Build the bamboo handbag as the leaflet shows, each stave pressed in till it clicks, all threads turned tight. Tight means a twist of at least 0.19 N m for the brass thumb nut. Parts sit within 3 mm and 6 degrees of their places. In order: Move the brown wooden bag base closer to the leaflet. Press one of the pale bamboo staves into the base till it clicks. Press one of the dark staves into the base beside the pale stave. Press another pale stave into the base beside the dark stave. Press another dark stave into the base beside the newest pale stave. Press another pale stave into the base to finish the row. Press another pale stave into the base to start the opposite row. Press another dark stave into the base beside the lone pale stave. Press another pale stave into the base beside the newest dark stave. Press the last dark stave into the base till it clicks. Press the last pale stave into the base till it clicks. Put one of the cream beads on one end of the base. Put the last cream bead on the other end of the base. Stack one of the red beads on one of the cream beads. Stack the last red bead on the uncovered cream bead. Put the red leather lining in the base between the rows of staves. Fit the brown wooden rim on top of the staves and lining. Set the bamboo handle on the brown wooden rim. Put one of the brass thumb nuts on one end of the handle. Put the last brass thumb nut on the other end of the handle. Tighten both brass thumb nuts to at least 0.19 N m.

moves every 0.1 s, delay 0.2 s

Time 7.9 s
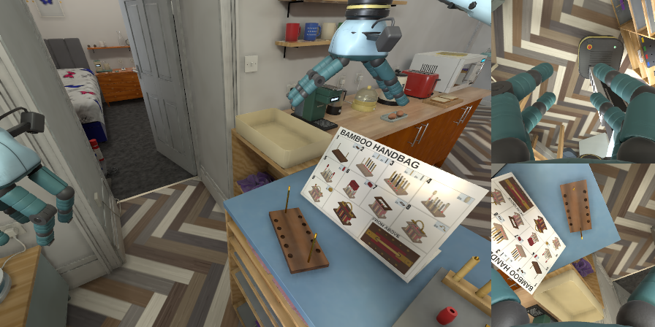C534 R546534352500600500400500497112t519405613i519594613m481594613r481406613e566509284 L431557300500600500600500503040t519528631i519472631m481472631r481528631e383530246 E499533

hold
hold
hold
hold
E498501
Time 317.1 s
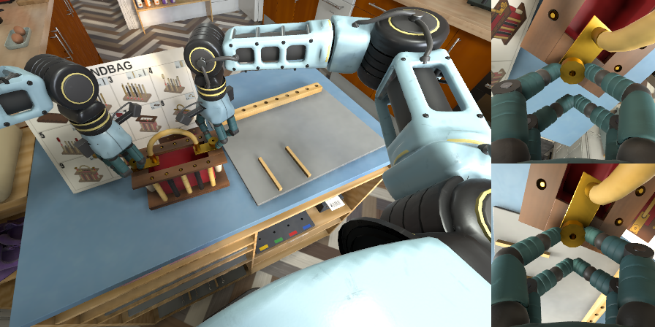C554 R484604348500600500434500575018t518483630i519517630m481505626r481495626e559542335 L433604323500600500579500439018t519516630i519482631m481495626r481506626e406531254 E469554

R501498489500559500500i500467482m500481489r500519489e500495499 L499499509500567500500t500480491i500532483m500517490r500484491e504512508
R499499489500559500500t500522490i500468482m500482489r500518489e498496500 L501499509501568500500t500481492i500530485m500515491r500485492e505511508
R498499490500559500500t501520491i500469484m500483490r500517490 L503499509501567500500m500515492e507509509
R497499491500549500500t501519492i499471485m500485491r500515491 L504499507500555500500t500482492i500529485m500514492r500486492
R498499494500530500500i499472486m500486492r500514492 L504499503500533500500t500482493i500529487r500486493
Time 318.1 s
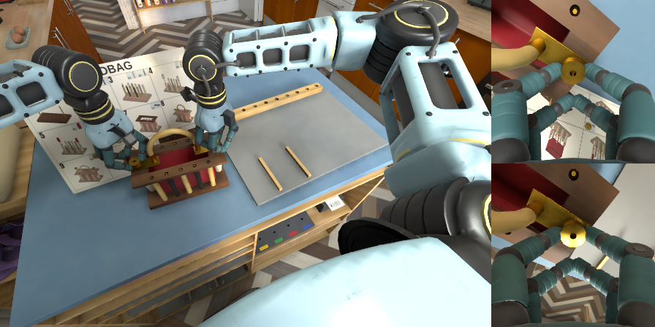C554 R484604342501600500558499582018t519483630i519517631m481505626r481495627e560540335 L432604330500600499442500418018t519517630i519482631m481495627r481506627e408538258 E469554

R501499500500493501500t500501500i500499500m500500499r500500501 L500499497501493500500t500499500i500501500m500501500r500499500
R502499501500482501500t500498500i500502500m500502500r500498500 L499499495501479500500t500502500i500498500m500498500r500502500
R503499504500465501500t500496500i500504500m500504500r500496500 L498499492500459500500t500504500i500496500m500496500r500504500
R503499507500451501500t500495500i500504500m500509502r500490501 L498499490500443500500t500506499i500495499m500490501r500509501e497492495
R502499508500443500500t500495500i500504500m500511503r500488503 L499499489500435500500t500505500i500496500m500488503r500511503e497490494
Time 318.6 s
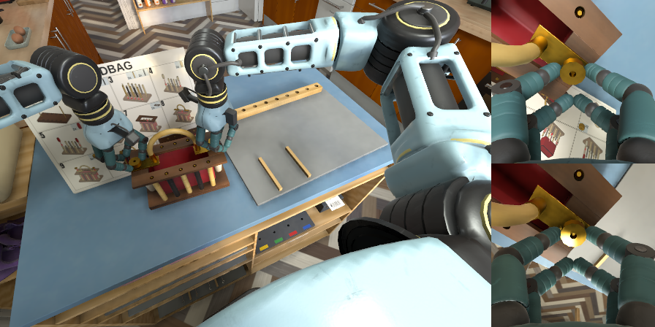C554 R485604342500600500546500589023t518481631i519520631m481508627r481493627e560540335 L432604329500600500455500411022t519519631i519480631m481493627r481508627e407537257 E469554

R500499508500441500500t500498500i500501500m500511503r500489503 L501499488500433500500t500502500i500498500m500489503r500510503e498490495
R498499508500441500500m500508502r500492502 L502499488500433500500m500492502r500508502e499491496
R497499508500441500500 L504499489500433500500m500495501e501490497
R495499507501441500500m500503501r500497501 L507499490500433500500m500496501r500503501e502490498
R494499506501441500500m500502501 L508499492500432500500r500502501e504491500
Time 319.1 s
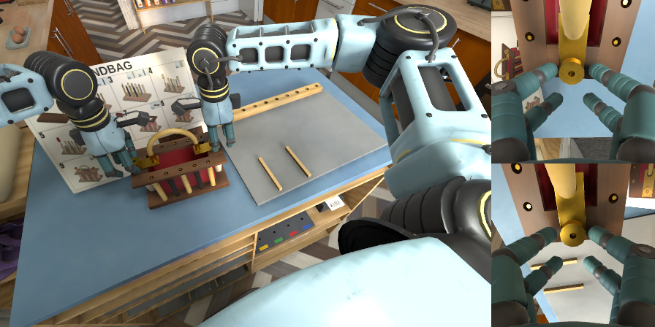C554 R485604346500600499464501593031t518476631i519523631m481520630r481479630e561542335 L432604325499600500549500413031t519524631i519476631m481480630r481520630e406533254 E469554

R493500504501441500500 L510499493500433499500e506490501
R494500503500452500500r500499500 L508499495500445500500
R496500501500471500500 L505499497500467500500
R498499500500488500500 L502499498500486500500
hold
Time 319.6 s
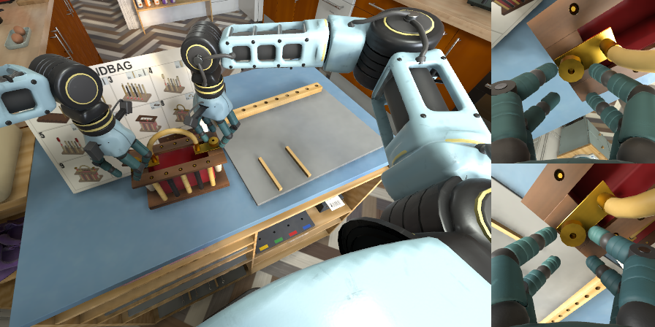C554 R482604349500600500409500541031t518476631i519523631m481523631r481477631e558543336 L435604322500600500599500483031t519523631i519476631m481477631r481523631e407528254 E469554

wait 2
L500500499
R501499498500501500500t500504500i500495500m500495500r500504500 L500500499500501500500t500496500i500505500m500505500r500495500
R501500498500504501500 L499500500500505500500
R502500498501508501500t500504500i500495500m500495500r500504500 L499500500501509500500i500505500r500495500
Rt500504500i500499500m500496500r500504500 L499500500501508500500t500496501i500499500m500504500r500496500
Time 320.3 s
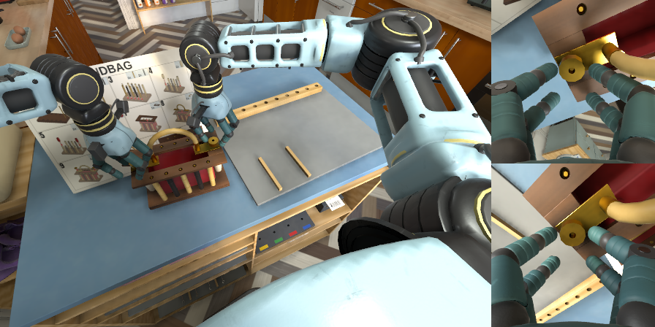C554 R482604349500600500405500531029t518477631i519522631m481522631r481477631e557543336 L436604322500600500600500495029t519523631i519477631m481478631r481522631e408528254 E469554

R502500498500508500500t500504499i500492497m500493498r500507498 L499500499500509500500i500499500r500497500
R503500497500521500500t500515494i500474488m500476489r500523490 L496500500500524500500t500501500i500502499m500501500r500499500
R505500495500539500500t500525487i500460475m500464477r500536478e503496499 L493500502500545500500t500490495i500520493m500516493r500484493e497508501
R507499493500553500500t500527485i500458472m500468476r500533477 L491500504500560500500t500480490i500535483m500530483r500470483e497511502
R506499491500558500500i500459474m500474482r500526482 L492499505500566500500t500474486i500540476m500535477r500465476e498511503
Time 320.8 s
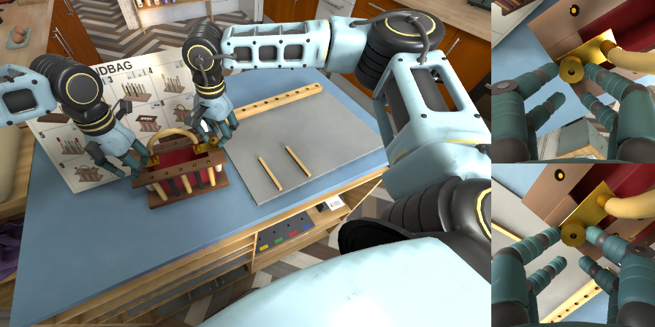C554 R483604349499600500410500544021t518482630i519519631m481510629r481489628e558543336 L435604323500600500598500479024t519518631i519478631m481483631r481516631e407529254 E469554

R505499490500559500500t501525488i500461476m500476484r500525484 L493499507500567500500t500476488i500538478m500525484r500475484e499513504
R504499490500559500500r500524484 L495499508500567500500t500477489i500536479m500523485r500477485e501512505
R502499489500559500500t501524489i500462477m500477484 L497499509500567500500i500535480m500522486r500477486e504512507
R500498489499559500500t500523489i500462478m500477485r500523485 L499499509500568500500t500478490i500534481m500521487r500478487e505511507
R498498489499559500500t500522490i500463479m500478486r500522486 L502499509500568500500t500479491i500533482m500520488r500479487e506512508
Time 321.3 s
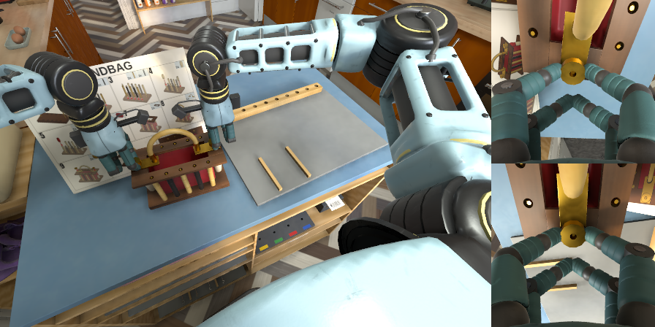C554 R485604346500600501473499596018t519483629i519517630m481504626r481494626e561541335 L432604326500600500539500408017t519516630i519483630m481495626r481505626e406534255 E469554

R497499490499556500500i500464479m500479486 L504499508501564500500t500480491i500532483m500520488r500480488e506510508
R498499493500539500500i500464480r500521487 L503499505501545500500t500481492i500530484m500519489r500482489
R499499495500520500500t500521491i500465481m500480487r500520488 Lt500481492i500529486m500517490r500483490
Ri500466481m500481488 L501499500500507500500t500482492i500528486r500484490
Lt500483493i500527487m500516491r500484491
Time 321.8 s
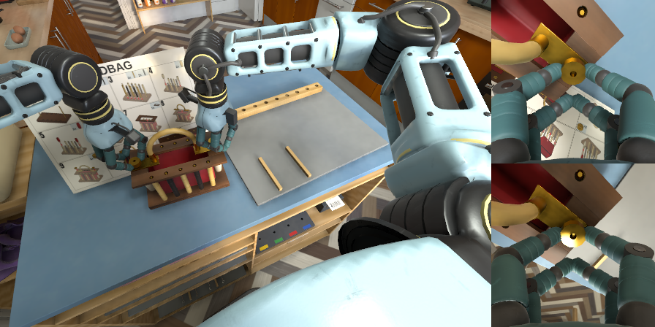C554 R485604342500600500553500585018t519483630i519517631m481504626r481494627e560540335 L432604330500600500447500415017t519517630i519483630m481494627r481505627e408538257 E469554

Rt500520492i500467482m500482489r500519489 Lr500485491
Rt500515494i500474488m500486492r500514492 L501499498500499500500t500487495i500521491m500512494r500489494
R501499499500496500500t500505498i500491497m500495498r500505498 L500499497500495500500t500496499i500507498m500504498r500496498
R501499500500492501500t500499500i500501500m500501500r500499500 L500499496500487500500t500501500i500499500m500499500r500501500
R501499500500492501500t500497500i500503500m500503500r500497500 L498499494500469500500t500503500i500497500m500497500r500503500
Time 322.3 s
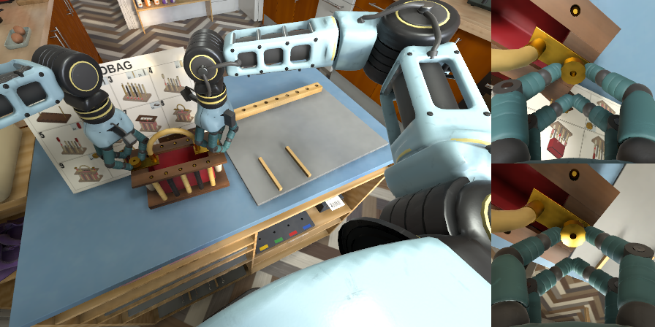C554 R484604342500600500558500582018t519483630i519517631m481504627r481494627e560540335 L432604330500600500442500419018t519517630i519483631m481494627r481505627e408538258 E469554

R501499500500492500500t500496500i500504500m500504500r500496500 L498499491500451500500t500504500i500495500m500495500r500504500e497494496
R502499502500479500500 L498499489500438500500t500503500e496491494
R502499505500461500500 L499499488500434500500e497489494
R502499507500448500500t500500501m500510502r500492502 L501499488500433500500t500499500i500499500m500494502r500508502e497491494
R501499508500443500500t500500501i500501500m500512503r500490503 L503499489500433500500t499500500m500491502r500510502e499490495
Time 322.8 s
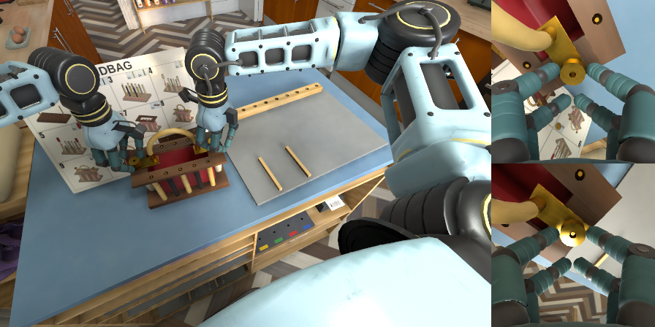C554 R485604342500600500545500589027t519478630i519522631m481508627r481490627e561540335 L431604328500600500489500401027t519522630i519478631m481490627r481509627e406536256 E469554

R500499508500441500500m500511503r500490503 L506499489500432500500m500491503r500510503e500490496
R498499508500441500500t500499500m500507502 L508499491500432500500t500501500m500493502r500507502e503489498
R496500507501441500500m500504501r500496501 L509499493500432500500r500505501e505490500
R495500506501441500500 L509499494500436500500t500501501m500497501r500503501e506491501
R493499505500441500500 L507499496500455500500e505494501
